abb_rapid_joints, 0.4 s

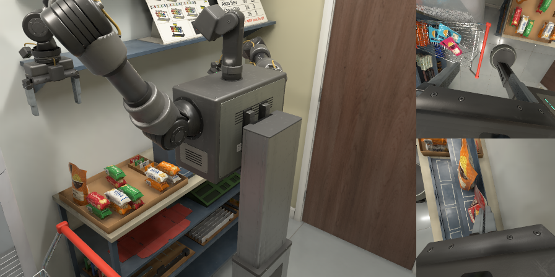R joints 103 49 -133 42 -41 59 -171, 653 -552 1186, 33 49 -81, 91 4 40, 2. L joints 11 143 14 118 -81 57 125, 296 447 1475, 0 0 -100, 0 -100 0, 110. Torso joints 929. Base. Camera -611 832 1822, 60 -66 -45, -74 -67 0
T_ROB_R: MoveAbsJ [103.2,49.4,-132.9,42.0,-41.1,58.5,-171.5], vmax, fine, tool0;
T_ROB_R: g_MoveTo 1.9;
T_ROB_L: MoveAbsJ [10.6,142.5,13.6,118.2,-80.9,57.0,124.7], vmax, fine, tool0;
T_ROB_L: g_MoveTo 110.0;
Set_torso [929.0];
Set_base [0.0,0.0,0.0];

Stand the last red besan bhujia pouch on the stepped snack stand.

T_ROB_R: MoveAbsJ [104.1,52.5,-131.4,47.2,-41.9,54.9,-172.0], vmax, fine, tool0;
T_ROB_R: g_MoveTo 1.3;
T_ROB_L: MoveAbsJ [10.8,142.5,13.5,118.3,-80.9,57.0,124.7], vmax, fine, tool0;
Set_base [-0.1,0.0,0.0];
